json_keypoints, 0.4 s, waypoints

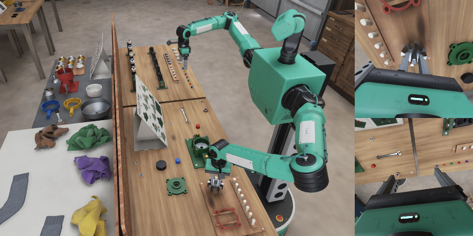R 436 -503 294, 0 0 -100, 0 -100 0, 110. L 463 288 82, -1 0 -100, 92 -39 -1, 25. Base. Camera 818 1016 1083, -17 -76 -62, -98 22 1
{"right": {"points": [436.5, -503.7, 413.8, 436.2, -438.4, 293.9, 436.3, -568.4, 293.7]}, "left": {"points": [464.5, 287.3, 202.0, 484.0, 279.0, 81.8, 442.5, 296.8, 82.3]}, "base": [0.0, 0.0, 0.000]}

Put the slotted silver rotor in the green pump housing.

{"right": {"points": [436.6, -503.6, 413.8, 436.4, -438.5, 293.9, 436.5, -568.5, 293.7]}, "left": {"points": [464.2, 288.2, 209.4, 472.7, 284.0, 89.3, 454.2, 292.0, 89.4]}}
